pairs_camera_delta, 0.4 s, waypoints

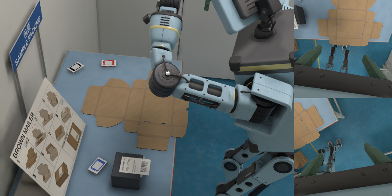R 299 -454 2098, -9 80 59, 33 -54 78, 110. L 77 -195 1735, -3 72 69, 30 -65 70, 110. Base. Camera 1435, 3 -72 -69

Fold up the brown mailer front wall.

R: position x=-12 y=+57 z=+41 rotation rx=-7.1 ry=-4.6 rz=-1.0 | L: position x=+0 y=+1 z=+1 rotation rx=-0.2 ry=+0.1 rz=+0.0 | base forward=+0 left=+0 turn_left=+0.0
